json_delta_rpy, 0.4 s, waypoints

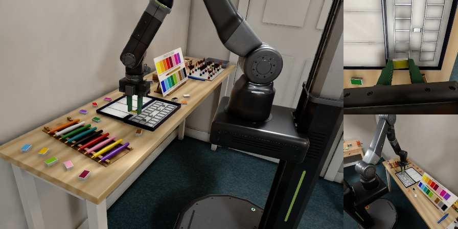R 485 36 54, 0 0 -100, -100 4 0, 31. Base. Camera 98 857 497, 24 -86 -45, -95 -31 7

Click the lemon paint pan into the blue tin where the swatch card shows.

{"arm": {"position": {"x": -2.7, "y": -1.7, "z": -8.4}, "rotation": {"roll": 0.0, "pitch": 0.0, "yaw": -5.4}, "grip": 0.00}}
